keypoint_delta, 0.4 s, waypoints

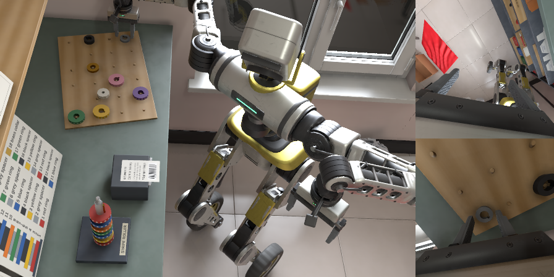R -201 1287 1498, 0 100 0, -100 0 8, 49. L 346 1038 578, 0 100 0, -72 0 69, 110. Base. Camera 1323, 7 78 62, 100 -9 0

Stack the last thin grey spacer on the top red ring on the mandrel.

R500513500500500500500499500 L500500500 B500500500
